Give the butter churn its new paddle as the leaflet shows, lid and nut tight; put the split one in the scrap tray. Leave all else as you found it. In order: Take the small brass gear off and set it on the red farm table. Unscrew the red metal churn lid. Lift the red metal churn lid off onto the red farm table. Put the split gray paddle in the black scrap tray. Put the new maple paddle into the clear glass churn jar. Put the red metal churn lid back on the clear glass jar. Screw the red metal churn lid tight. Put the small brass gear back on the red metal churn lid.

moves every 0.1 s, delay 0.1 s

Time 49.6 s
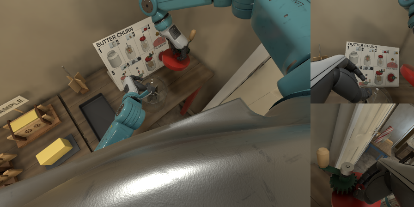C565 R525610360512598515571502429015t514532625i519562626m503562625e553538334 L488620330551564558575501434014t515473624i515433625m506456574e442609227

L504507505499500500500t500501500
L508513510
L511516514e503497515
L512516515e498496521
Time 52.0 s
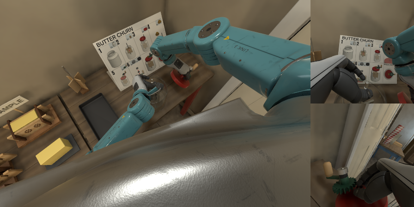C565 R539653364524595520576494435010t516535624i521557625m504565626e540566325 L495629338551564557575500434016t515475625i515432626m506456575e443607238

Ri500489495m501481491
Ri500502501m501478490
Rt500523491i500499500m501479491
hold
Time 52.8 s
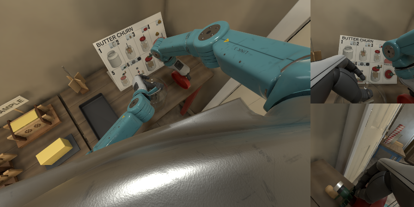C565 R540654364525595521576495435005t511536624i520544619m504568627e541568324 L495630338551564557575500434016t515475625i515432626m506456575e443607238

R500505500t504524490i500498499m501477490e506513498 L500499500e500506502
R500510499e508519498 Le500511503
R500513500e508522499 Le500515504
R500516500e508525500 Le500517504
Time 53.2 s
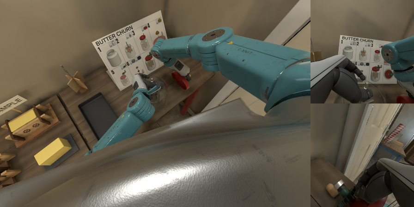C565 R540654363525595521576494435004t513536624i521544619m503567627e543570323 L495626338551564557575500434016t515475625i515432626m506456575e443606238

R500517500e507526500 Le500518505
R500517500e507526500 Le501518505
R500516500e506524500 Le502517505
R500514500e505520500 L500500500e501515505
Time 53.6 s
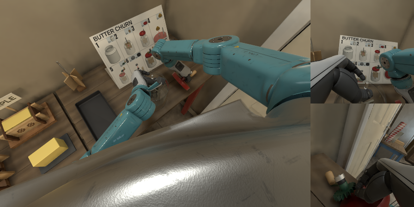C565 R541653362525594521576494435004t513537624i521544619m503567627e546573321 L495618336551564557575500434016t515475625i515432626m506456575e443605238

R500514499e503517500 Le501512504
R501513500m502477489e501513499 L501502501
Rt505528488i499498500m501483492e500507499
Rt505528487
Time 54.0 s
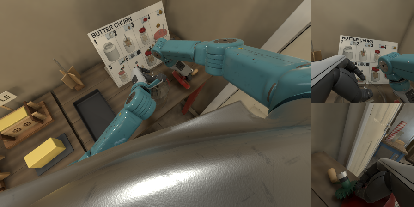C565 R541652362526594522576494435001t513537623i521544619m505563626e549575321 L496614336551564558575500434016t515475625i515432626m506456575e444606239

hold
hold
R500505498t505522491i500499499m501487494
R500502498t502507498i500499500m501495499
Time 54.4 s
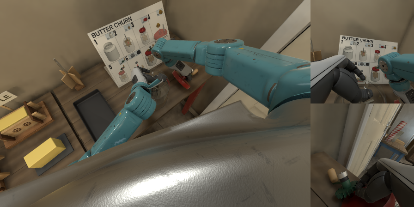C565 R541651362526594522576494435001t512538623i520544619m503563626e549575321 L496614336551564558575500434016t515475625i515432626m506456575e444606239

Rt500499500i500501500m501500500 L500500500
R499501499t500499500i500501500m500501500e498496503
Rt500499499i500503500m500501499
Rt500499500i500503501m500501499
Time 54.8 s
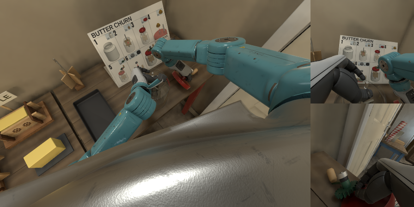C565 R541651361525594522576495435005t512535624i520544619m504565627e550574322 L496614335551564558575500434016t515475625i515432626m506456575e444606239

Ri500503501m500501499
hold
Ri500503502
R501501500
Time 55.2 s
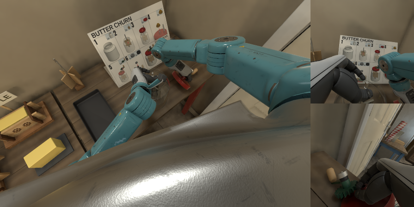C565 R541651361525594521576495435007t512534624i520546619m504567626e550574322 L496614335551564558575500434016t515475625i515432626m506456575e444606239

Ri500503502
hold
Ri500503501
Rt500498500i500506502m499502500
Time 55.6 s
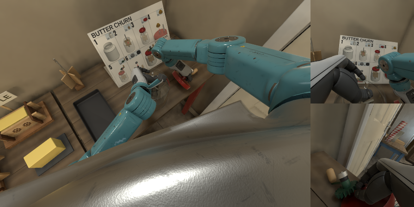C565 R541651361525594521576495435007t512534624i520546619m504567626e550574322 L496614335551564558575500434016t515475625i515432626m506456575e444606239

R500500500t502492500i501519505m500506500
R500498499t502492500i501526506m500506499
R499499498500501501500t502492500i502527505
R498501498499501502500t502494501i501515502m501499500
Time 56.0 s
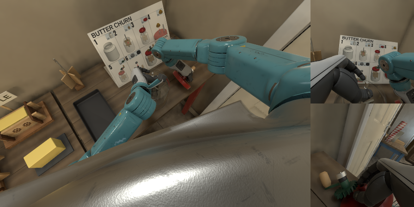C565 R541651361525595521576495435026t514528624i521566625m503572625e550574322 L496614335551564557575500434016t515475625i515432626m506456575e444606239

R496502497499501503500t501498500i500500501m501496500
R496501496499502503500i500494500
R496501496499502503500t501508499i500496499m500499500
R497501497499502503500t501517497i500494498m500498499
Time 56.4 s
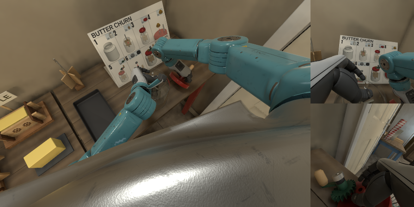C565 R539651359521596520575497433031t515524624i521571626m504569625e551574322 L496614335551564558575500434016t515475625i515432626m506456575e444606239

R496501497499502503500t502524494i499490497m500495498
R496501497499502503500t502521493i499489497
R496502497499502503500t499488502i500502501m500500501
R496502497500502503500t499483503i501506502
